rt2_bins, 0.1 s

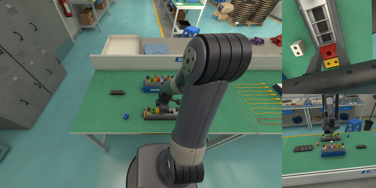R 383 17 70, 0 0 -100, -100 0 0, 33. Base. Head 0 52. Camera 17 153 713, 62 0 -78, 0 -100 0

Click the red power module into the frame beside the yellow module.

0 128 128 127 128 128 128 255 128 128 128 128 128
